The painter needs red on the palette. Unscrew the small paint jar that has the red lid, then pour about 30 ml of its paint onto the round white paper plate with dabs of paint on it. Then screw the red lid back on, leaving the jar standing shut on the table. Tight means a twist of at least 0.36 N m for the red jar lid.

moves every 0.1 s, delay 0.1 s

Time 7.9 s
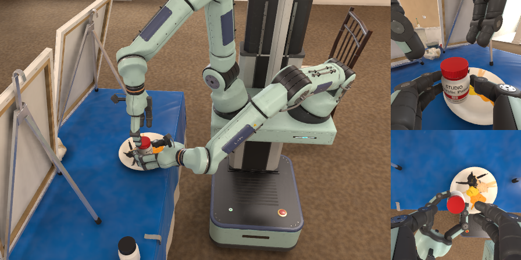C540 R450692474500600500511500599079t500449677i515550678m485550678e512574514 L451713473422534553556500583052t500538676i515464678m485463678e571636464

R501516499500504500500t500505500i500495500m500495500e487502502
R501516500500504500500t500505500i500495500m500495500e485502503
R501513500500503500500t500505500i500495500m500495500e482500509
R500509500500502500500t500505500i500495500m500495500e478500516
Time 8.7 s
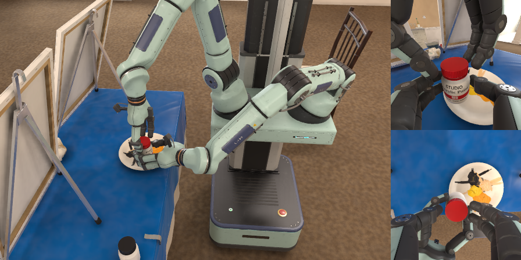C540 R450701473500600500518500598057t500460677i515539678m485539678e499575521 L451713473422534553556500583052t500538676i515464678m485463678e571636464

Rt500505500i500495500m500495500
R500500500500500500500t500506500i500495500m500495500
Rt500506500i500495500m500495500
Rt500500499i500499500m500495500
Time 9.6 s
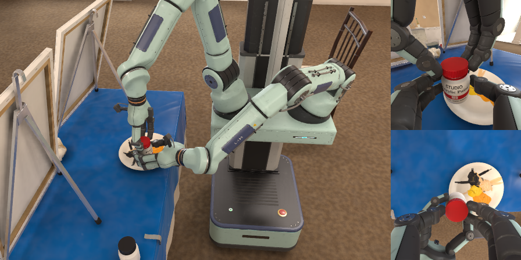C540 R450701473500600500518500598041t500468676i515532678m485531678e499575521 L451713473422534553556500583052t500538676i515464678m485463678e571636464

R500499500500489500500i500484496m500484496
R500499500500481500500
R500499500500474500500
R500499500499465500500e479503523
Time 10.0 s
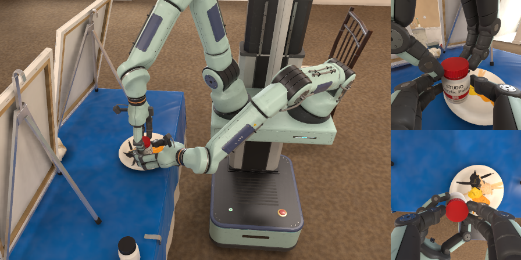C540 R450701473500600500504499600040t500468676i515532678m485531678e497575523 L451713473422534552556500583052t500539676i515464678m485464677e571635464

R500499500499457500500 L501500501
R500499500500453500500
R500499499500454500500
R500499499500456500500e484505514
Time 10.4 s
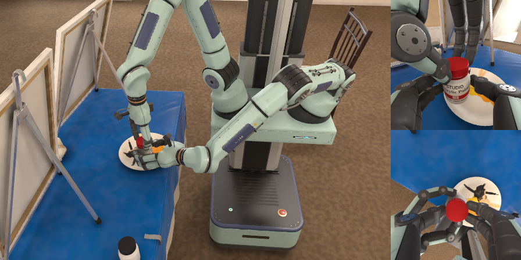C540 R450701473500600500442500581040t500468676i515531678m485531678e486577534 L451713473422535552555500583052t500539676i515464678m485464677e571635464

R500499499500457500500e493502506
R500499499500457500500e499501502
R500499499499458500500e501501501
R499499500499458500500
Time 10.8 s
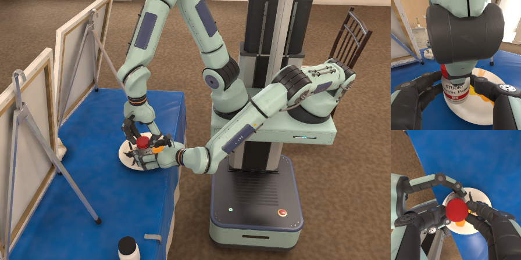C540 R450701473500600501405500532040t500468676i515531678m485531678e484578536 L451713473422535553556500583052t500538676i515464678m485463678e571636464

R500499500500454500500
R500499499500453500500
R499499499500457500500
R499498499500459500500
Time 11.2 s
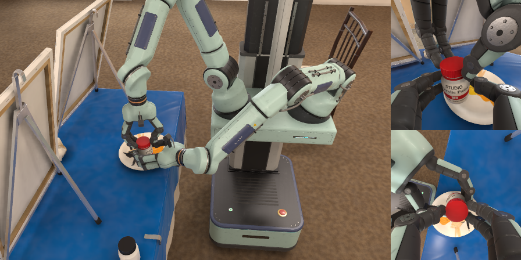C540 R450701473500600500403500478040t500468676i515531678m485530678e483578536 L451713472422535553556499583052t500538676i515464678m485463678e570636464

R500498499500458500500
R500499499499458500500
R500499500499458500500
R500498500500458500500
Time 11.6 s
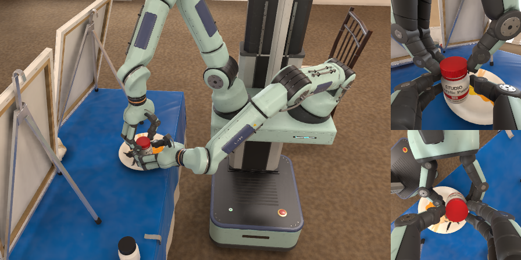C540 R450701473500600500433500425040t500468676i515531678m485530678e484578536 L451713472422535553556499583052t500538676i515463678m485463678e570636464

R500498499500458500500
R500499499500459500500
R501499499500459500500
R501498499500458500500
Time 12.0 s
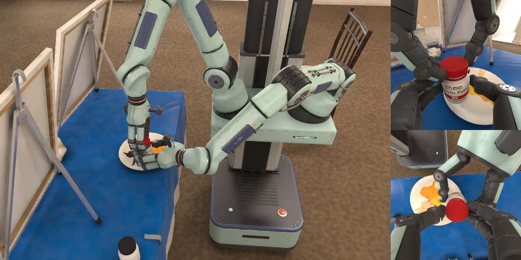C540 R450701473500600500496500400040t500468676i515531678m485530678e484578536 L451713473422534553556500583052t500538676i515464678m485463678e571636464

R500498499500458500500
R500498499500458500500
R501499499500458499500
R501499500500458499500
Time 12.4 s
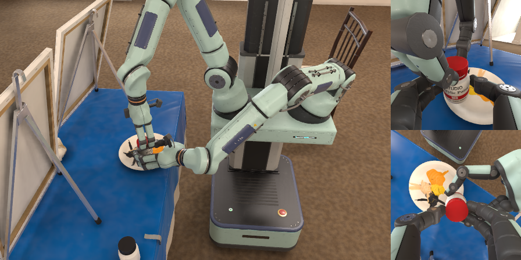C540 R450700473500600500548500413040t500468676i515531678m485530678e484578536 L451713473422534553556500583052t500538676i515464678m485463678e571636464

R501499500500459500500
R501498499499459500500
R501498499500458500500
R500499500500458500500
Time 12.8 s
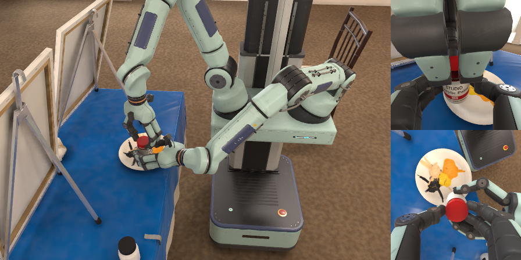C540 R450700473500600500590500456040t500468676i515531678m485531678e484578536 L451713473422534553556500583052t500538676i515464678m485463678e571636464

R501499500500461500500
R501498500500469500500
R501498500500479500500
R500497500500489499500
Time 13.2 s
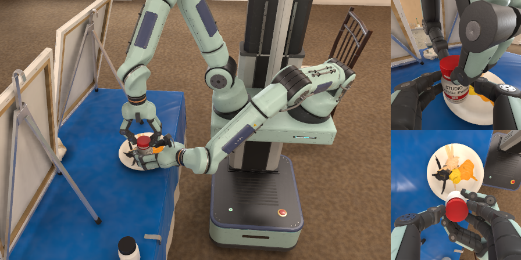C540 R450700473500600500599500514040t500468676i515531678m485531678e485578536 L451713473422534553556500583052t500538676i515464678m485463678e571636464

R500495500
R500494500e511496496
R500495500e511496495
R500497501e507498497
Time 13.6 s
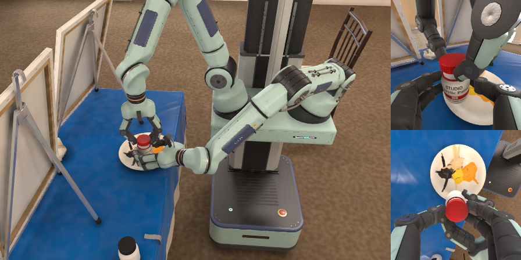C540 R450698473500600500598500520040t500468676i515531678m485531678e488577534 L451713473422534553556500583052t500538676i515464678m485463678e571636464

Re502499500
hold
hold
R498490497
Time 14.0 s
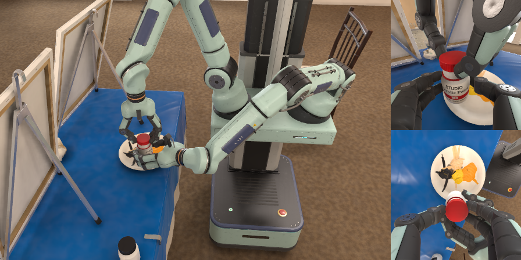C540 R450698473500600500598500520040t500468676i515531678m485531678e488576534 L451713473422534553556500583052t500538676i515464678m485463678e571636464

R494482493
R487482485
R481488479
R476493475e448524510
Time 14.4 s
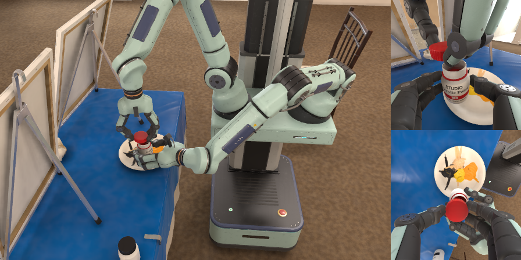C540 R447692470500600500598500520040t500468676i515531678m485531678e487577535 L451713473422534553556500583052t500538676i515464678m485463678e571636464

R475496472e449528502
R474498468e451532494
R471501468e456532488
R472502470e465529483
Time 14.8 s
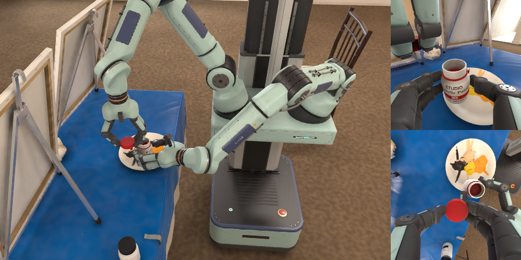C540 R437690458501600500598499520040t500468676i515531678m485531678e465589536 L451713473422534553556500583052t500538676i515464678m485463678e571636464

R479500475e476523484
R485500482
R492500491
R498499497
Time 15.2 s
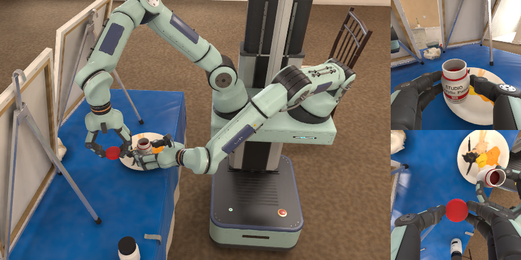C540 R427690448501600501598499519040t500468676i515531678m485531678e453599529 L451713473422534553556500583052t500538676i515464678m485463678e571636464

R500499500
hold
hold
L496499504500501500500
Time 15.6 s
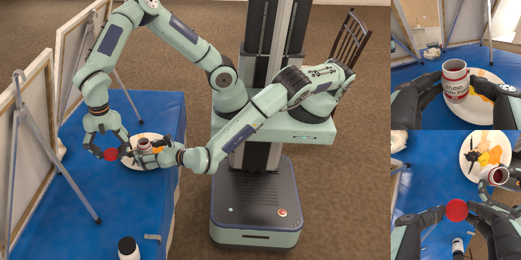C540 R427690447501600500598499519040t500468676i515531678m485531678e453600529 L451713473422534553556500583052t500538676i515464678m485463678e571636464

L490499509499502500500
L486500516496506502500
R500500500 L484502520491510505500
L486503521486511510500
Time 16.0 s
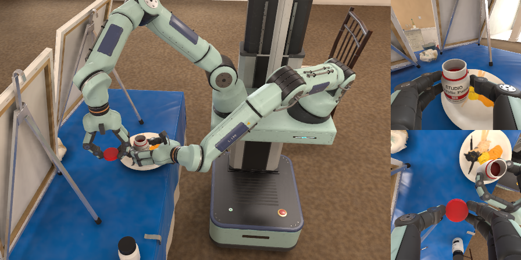C540 R427690447500600500598500519040t500468676i515531678m485531678e453600529 L447713478425535556561504579052t500538676i515464678m485463678e567638466

L489503520482511515500
L493504516481510518500
L496506513481508519500
L498507510481505520500
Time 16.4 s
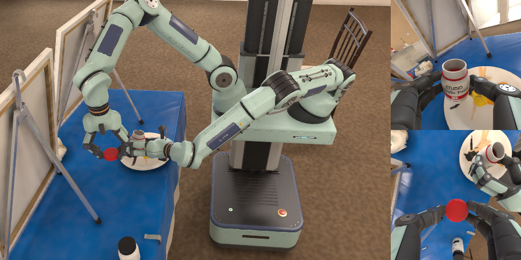C540 R427690447501600500598499520040t500468676i515531678m485531678e453600529 L442715485427534559568537563052t500538676i515464678m485463678e564642467

L499506507482503521500
Rt500519494m500484495 L499504503483501521500
L499502500484500519500e513518481
L499497499485500518500
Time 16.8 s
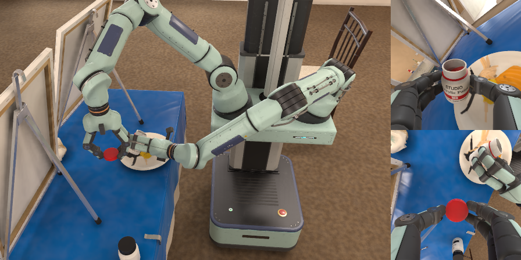C540 R427690447501600500598499520040t500468676i515531678m485531678e453600529 L441718488419526553554570547052t500538676i515464678m485463678e569648460

L500493500486500516500
L501493500488500514500
L500492500489500513500
L500495500491500511500
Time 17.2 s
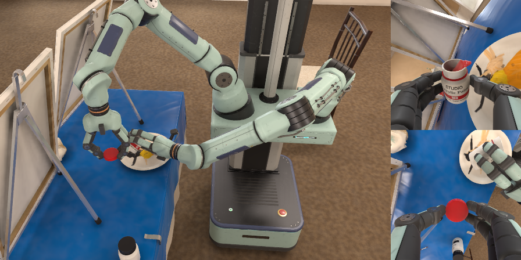C540 R427690447501600500598499520040t500468676i515531678m485531678e453600529 L441715487414518549536588531052t500538676i515464678m485463678e575655453

L501496500494500508500
L501498500497501504500
hold
hold
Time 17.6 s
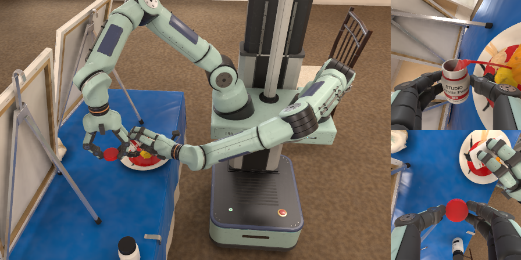C540 R427690447501600500598499520040t500468676i515531678m485531678e453600529 L441714487413513548527593523052t500538676i515464678m485463678e578660451

hold
hold
hold
hold
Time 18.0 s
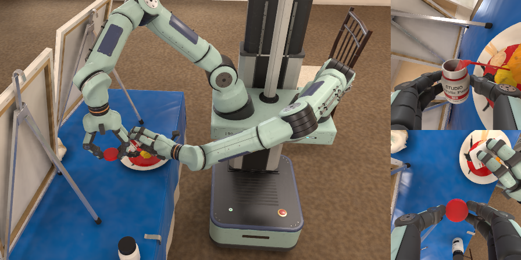C540 R427690447501600500598499520040t500468676i515531678m485531678e453600529 L441714487413513548527593523052t500538676i515464678m485463678e578660451

hold
hold
hold
hold
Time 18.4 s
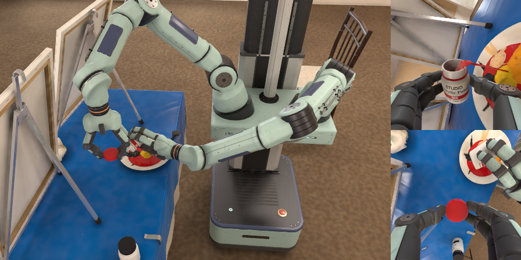C540 R427690447501600500598499520040t500468676i515531678m485531678e453600529 L441714487413513548527593523052t500538676i515464678m485463678e578660451

hold
hold
hold
hold
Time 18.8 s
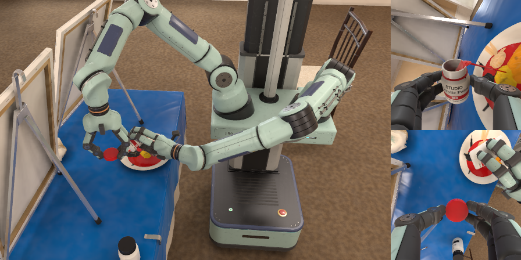C540 R427690447501600500598499520040t500468676i515531678m485531678e453600529 L441714487413513548527593523052t500538676i515464678m485463678e578660451

hold
hold
L500501500504500496500
L500504500508500491500
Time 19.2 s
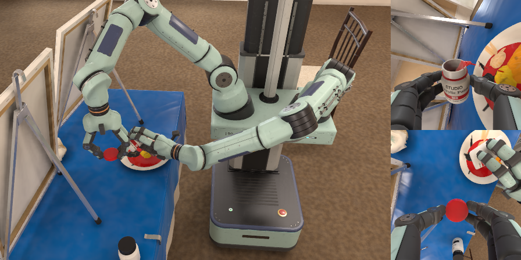C540 R427690447501600500598499520040t500468676i515531678m485531678e453600529 L441714487413514548528593524052t500538676i515464678m485463678e578660451

L500506500512500485500
L501508500515499481500
L501505501517500480500
L501502501518500479500
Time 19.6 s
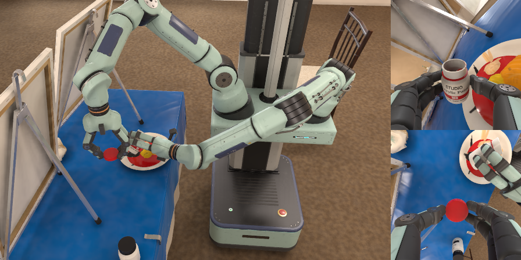C540 R427690447500600500598499520040t500468676i515531678m485531678e453599529 L441717488417523551547578541052t500538676i515464678m485463678e573652456

L502497498518499479500
L502493496517499479500
L503492492517497480500
L503493490518495480500
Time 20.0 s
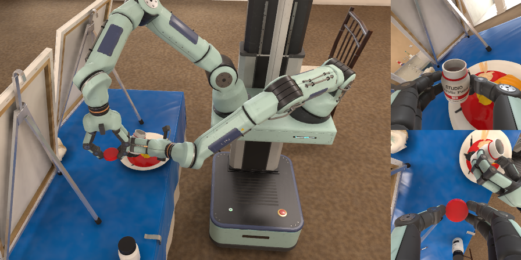C540 R427690447500600500598499520040t500468676i515531678m485531678e453599529 L442715486426533559567543560052t500538676i515464678m485463678e565643466

L505494486518492481500
L507494484517489483500
L511495481516487486500e505486500
L514497479513487489500
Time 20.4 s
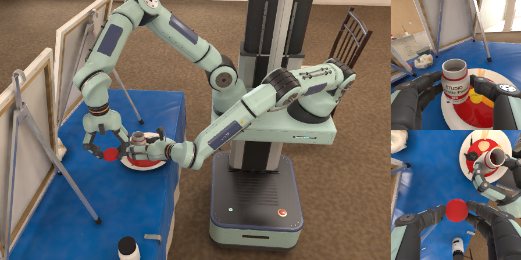C540 R427690447501600500598499520040t500468676i515531678m485531678e453599529 L445714481427537558565512575052t500538676i515464678m485463678e564640468

L514498481507491494500
L513499486502495498500
L509500492
L505499497
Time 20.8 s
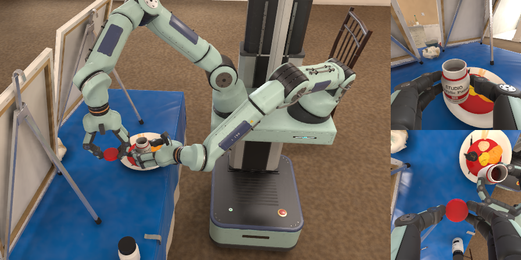C540 R427690447501600500598499520040t500468676i515531678m485531678e453600529 L450713473423537552556500583052t500538676i515464678m485463678e569635466

hold
L501500500
hold
hold
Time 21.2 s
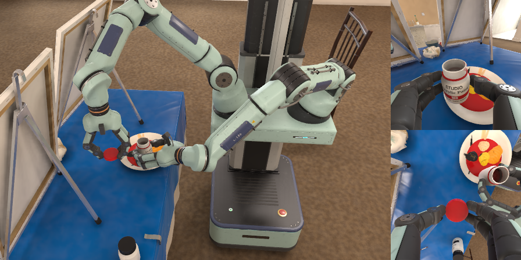C540 R427690447501600500598499520040t500468676i515531678m485531678e453600529 L451713473423537552556500583052t500538676i515464678m485463678e570634465

hold
hold
R507500508
R514500517
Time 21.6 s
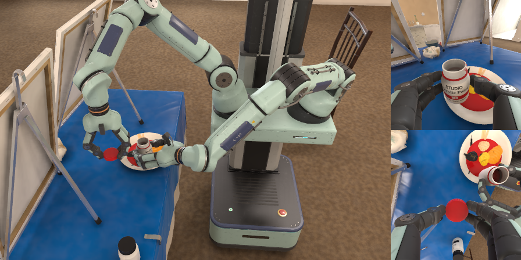C540 R427691447501600500598499520040t500468676i515531678m485531678e453600529 L451713473423537552556500583052t500538676i515464678m485463678e570634465

R523499527
R528499532499500500500
R528502533
R526502530
